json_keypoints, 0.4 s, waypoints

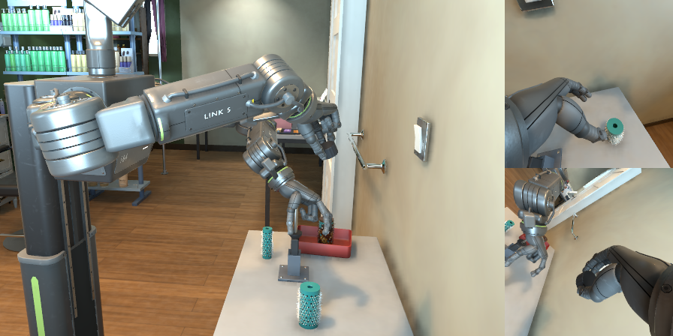R 586 -178 403, 40 25 -88, 18 92 34, 24, tips 12 21 104, 20 56 105, 5 59 105, -9 36 47, -18 35 43. L 558 -78 199, 12 -51 -85, -97 -23 0, 64, tips 12 -1 105, 20 -78 105, 6 -78 105, -8 -34 55, -18 -33 50. Base. Camera 600 -982 573, -18 95 -25, 98 18 1
{"right": {"points": [538.9, -208.5, 508.8, 582.5, -198.3, 395.4, 590.3, -157.7, 410.5], "thumb": [12.3, 21.2, 104.1], "index": [20.0, 56.4, 104.6], "middle": [4.6, 59.3, 105.0], "ring": [-8.8, 36.3, 47.0], "little": [-18.4, 34.7, 42.9]}, "left": {"points": [544.5, -17.0, 301.1, 517.4, -87.7, 198.9, 599.5, -68.4, 198.5], "thumb": [12.3, -0.7, 104.8], "index": [19.7, -77.6, 105.4], "middle": [5.7, -77.8, 105.4], "ring": [-8.1, -33.7, 55.5], "little": [-17.6, -33.2, 49.7]}, "base": [0.0, 0.0, 0.000]}

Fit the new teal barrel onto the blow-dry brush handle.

{"right": {"points": [538.7, -208.6, 508.6, 583.7, -191.7, 397.7, 588.8, -164.7, 407.7], "thumb": [12.2, 39.4, 99.1], "index": [19.0, 49.6, 102.7], "middle": [4.4, 46.4, 100.0], "ring": [-9.0, 35.7, 46.5], "little": [-18.1, 34.7, 43.0]}, "left": {"points": [543.6, -16.6, 253.5, 516.4, -87.3, 151.2, 598.9, -67.9, 151.0], "thumb": [12.3, 0.1, 104.8], "ring": [-8.1, -33.7, 55.9], "little": [-17.4, -33.2, 49.9]}}
